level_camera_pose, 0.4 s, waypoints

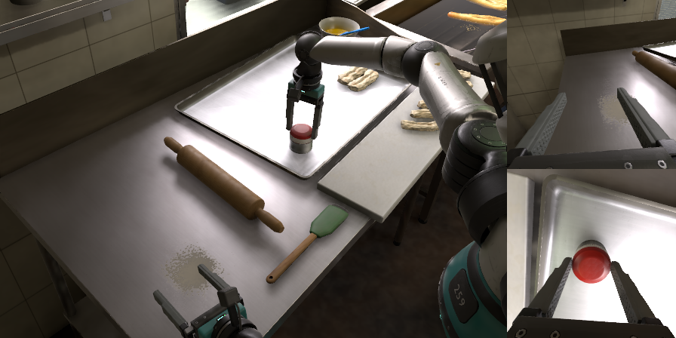R 141 779 1023, 0 100 0, -86 0 51, 61. L -109 738 517, -61 22 77, 78 0 62, 80. Camera 843, 1 67 74, 100 -2 0
R535695506500600500414500551061 L473684379439522577578500562080

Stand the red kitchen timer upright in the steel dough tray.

R535695506500600500414500551080
